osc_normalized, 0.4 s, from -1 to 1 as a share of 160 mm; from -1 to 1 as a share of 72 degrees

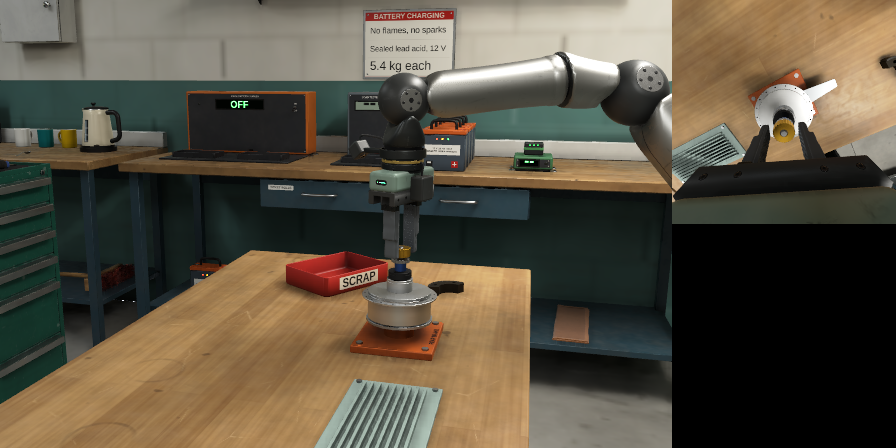R 599 73 152, 0 0 -100, -38 -92 0, 40. Camera 418 1104 406, 26 -94 -21, -96 -27 0

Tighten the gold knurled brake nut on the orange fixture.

[-0.002, 0.003, 0.003, 0.000, 0.000, 0.001, 1.00]
